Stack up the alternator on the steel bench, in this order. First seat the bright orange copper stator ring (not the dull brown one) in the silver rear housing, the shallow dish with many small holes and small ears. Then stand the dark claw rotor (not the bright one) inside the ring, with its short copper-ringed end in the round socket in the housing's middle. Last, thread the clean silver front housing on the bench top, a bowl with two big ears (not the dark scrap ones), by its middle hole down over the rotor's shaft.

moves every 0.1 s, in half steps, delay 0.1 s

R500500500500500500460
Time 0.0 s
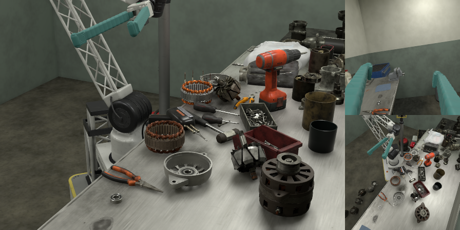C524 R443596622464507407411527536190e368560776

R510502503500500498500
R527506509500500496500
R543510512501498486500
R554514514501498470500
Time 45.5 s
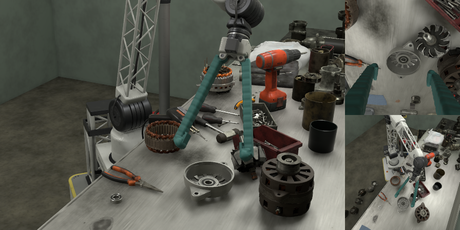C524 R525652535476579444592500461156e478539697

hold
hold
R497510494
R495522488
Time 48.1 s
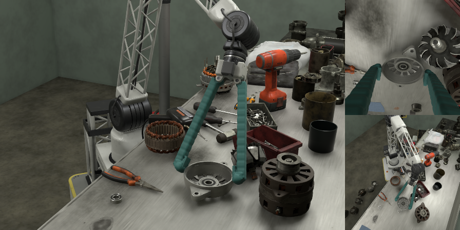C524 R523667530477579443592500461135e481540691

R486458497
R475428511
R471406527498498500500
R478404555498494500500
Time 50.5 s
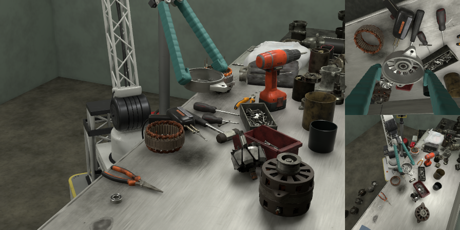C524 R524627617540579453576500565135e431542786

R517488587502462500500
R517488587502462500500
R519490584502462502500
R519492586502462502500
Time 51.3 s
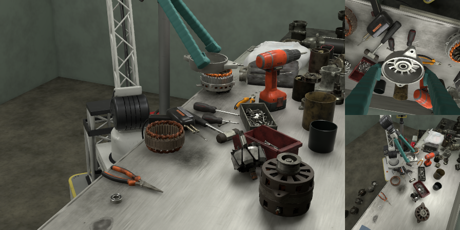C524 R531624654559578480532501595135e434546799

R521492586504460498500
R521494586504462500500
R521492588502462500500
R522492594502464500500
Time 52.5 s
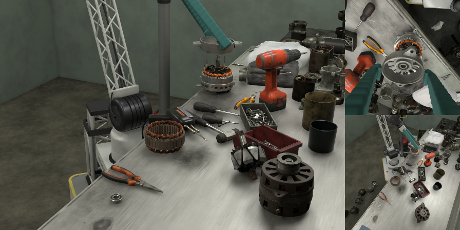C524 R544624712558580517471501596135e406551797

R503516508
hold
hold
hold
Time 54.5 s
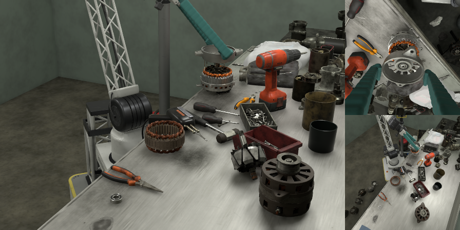C524 R546634715561577520470499595135e407551799

R498502498
R500504500
R500508500
R500512500502498500500
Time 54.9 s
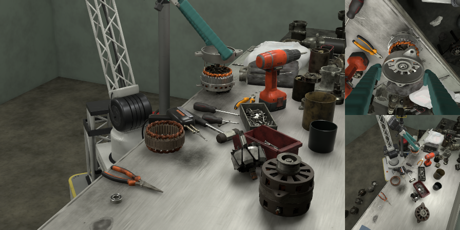C524 R546635715561577520470499596135e407551799

R500498500500500500500
hold
hold
hold
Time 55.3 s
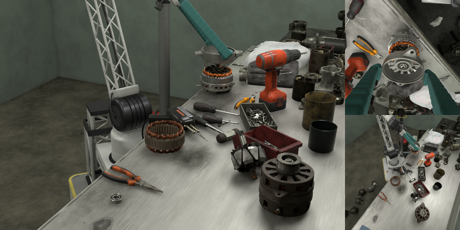C524 R546635715561577520471499596135e405552798

hold
hold
R498496498500500500500
R498494498500500496500
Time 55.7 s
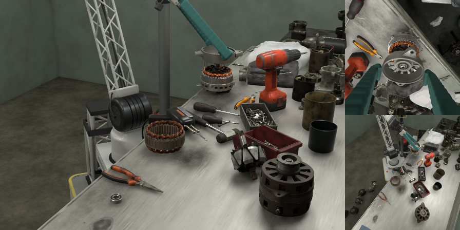C524 R546635715561577520471499596135e406552799

R498496498
R498498498500502500500
R498500500
R498498500500498498500
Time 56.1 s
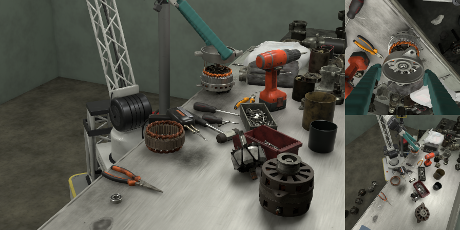C524 R546634715562576519471499596135e407552801

R498498500
R498500498
R498500498
hold
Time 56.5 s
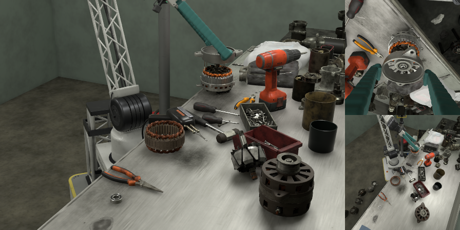C524 R546635715563575520471499596135e409552802

R500500500
R500502500
R500504500
R498506500
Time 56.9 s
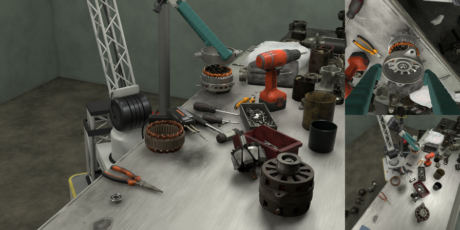C524 R546635715563575520471499596135e408552801

R498508500
R500508500
R500506500500502500500
R498506500
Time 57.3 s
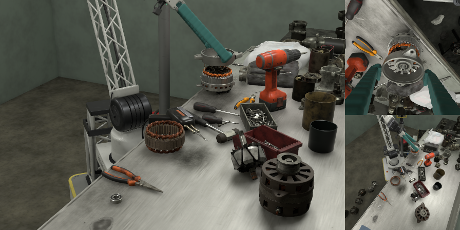C524 R546637715563575520471499596135e409552802

R498508500
R500508500
R500508500
R498508498
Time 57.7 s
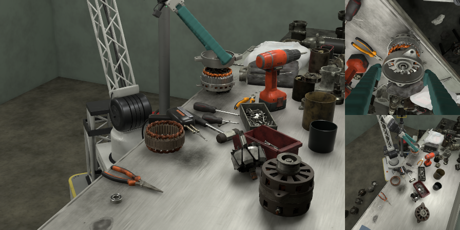C524 R546639715563575519471499596135e408552802

R498508500
R500508500
hold
R498502498
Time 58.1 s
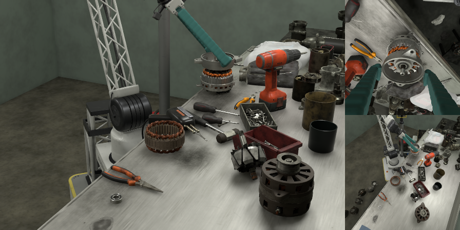C524 R546641715563575519471499596135e408552802

hold
hold
R500500500500500502519
hold
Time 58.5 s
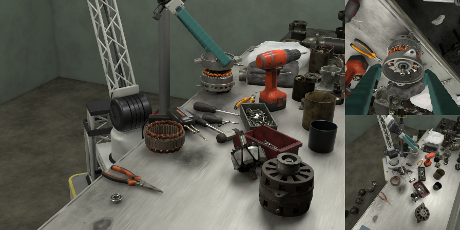C524 R545641715563575519471499596135e409552802

hold
hold
hold
hold
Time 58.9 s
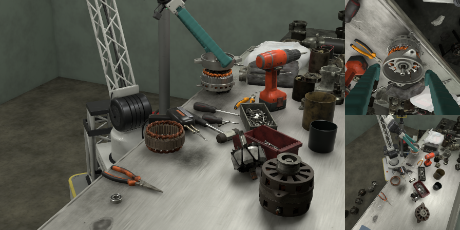C524 R545642715563575519471499596147e408552801

hold
R500498500
R500484500
R498466500
R485438495
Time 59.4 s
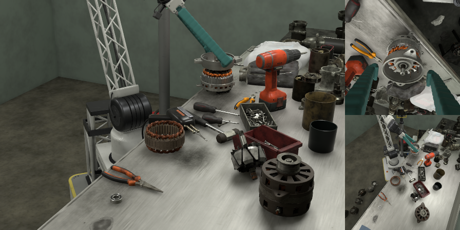C524 R545641715563575519471499596154e408552801

R475420491
R467424489
R461438488
R465454490
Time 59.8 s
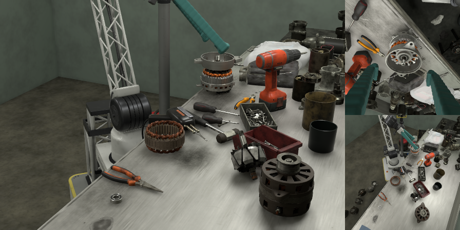C524 R541626714563575519472500596154e414553807

R473468491
R483482494
hold
hold
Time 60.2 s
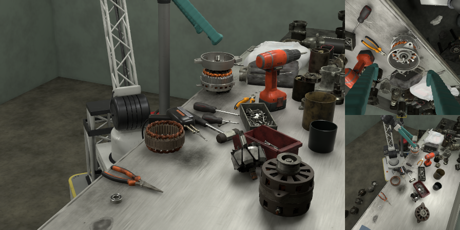C524 R535618712564575519472500596154e425553813

hold
hold
hold
hold
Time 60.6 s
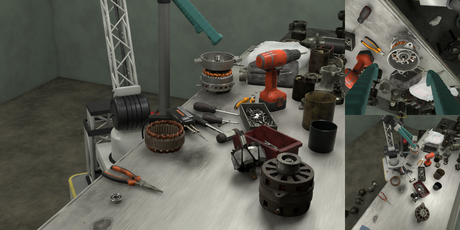C524 R535618712563575519471499596154e425553811

hold
hold
hold
hold
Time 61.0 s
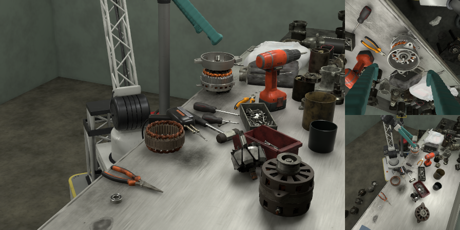C524 R535618712563575519471499596154e425553811

hold
hold
hold
hold
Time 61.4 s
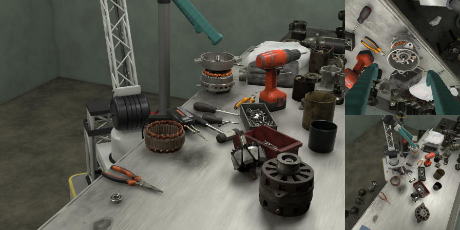C524 R535618712563575519471499596154e425553811

done
